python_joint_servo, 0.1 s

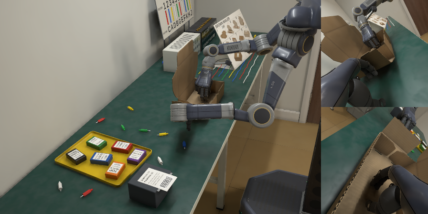R joints 20 47 -68 68 68 -69 -55, 484 0 19, 0 -8 -100, 1 100 -8, 32, tips 15 23 124, 24 71 125, 6 70 125, -10 40 66, -21 39 60. L joints 61 39 -50 60 86 -94 -95, 464 290 42, 7 -34 -94, -22 91 -35, 55, tips 15 -12 124, 24 -81 125, 6 -82 125, -10 -40 66, -22 -39 60. Torso joints 593. Base. Camera -7 1482 858, 40 -77 -50, -90 -43 -5
right.servo_j([0.341, 0.818, -1.191, 1.183, 1.194, -1.208, -0.952])
right.gripper.move(0.032)
right.move_thumb(0.015, 0.023, 0.124)
right.move_index(0.024, 0.071, 0.125)
right.move_middle(0.006, 0.070, 0.125)
right.move_ring(-0.010, 0.040, 0.066)
right.move_little(-0.021, 0.039, 0.060)
left.servo_j([1.070, 0.680, -0.871, 1.042, 1.499, -1.649, -1.655])
left.gripper.move(0.055)
left.move_thumb(0.015, -0.012, 0.124)
left.move_index(0.024, -0.081, 0.125)
left.move_middle(0.006, -0.082, 0.125)
left.move_ring(-0.010, -0.040, 0.066)
left.move_little(-0.022, -0.039, 0.060)
torso.move(0.593)
base.move(0.000, 0.000, 0.000)

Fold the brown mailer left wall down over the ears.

right.servo_j([0.332, 0.816, -1.198, 1.166, 1.184, -1.203, -0.948])
right.gripper.move(0.039)
right.move_index(0.025, 0.083, 0.126)
right.move_middle(0.006, 0.073, 0.127)
left.servo_j([1.049, 0.663, -0.866, 1.035, 1.594, -1.660, -1.670])
left.move_thumb(0.015, -0.011, 0.124)
left.move_index(0.024, -0.082, 0.125)
left.move_ring(-0.010, -0.040, 0.065)
left.move_little(-0.021, -0.039, 0.060)
torso.move(0.591)
